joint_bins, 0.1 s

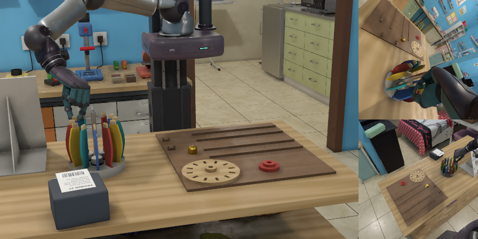R joints 65 79 54 43 -14 67 -110, 588 -398 153, 22 -11 -97, 48 88 1, 4, tips 16 32 125, 16 59 126, 6 44 65, -10 42 58, -22 42 53. Torso joints 830. Base. Camera 1966 -395 561, -93 20 -30, 21 98 -3

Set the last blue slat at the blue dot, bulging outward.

128 128 128 128 128 128 128 0 128 128 128 128 128 128 128 128 128 128 128 128 128 128 128 128 128 128 128
